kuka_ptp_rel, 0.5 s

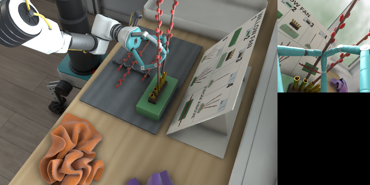R joints 56 51 -121 104 -48 -99 -149, 580 -290 203, 95 -29 10, -30 -93 21, 2, tips 0 -11 166, 5 3 167, -4 3 167. Torso joints 412. Camera 710 -835 788, -24 53 -81, 92 38 -2

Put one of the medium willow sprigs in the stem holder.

PTP_REL {A1 -0.85, A2 -0.50, A3 0.05, A4 -2.65, A5 -0.06, A6 0.89, A7 1.84}
GRIP(0.0)
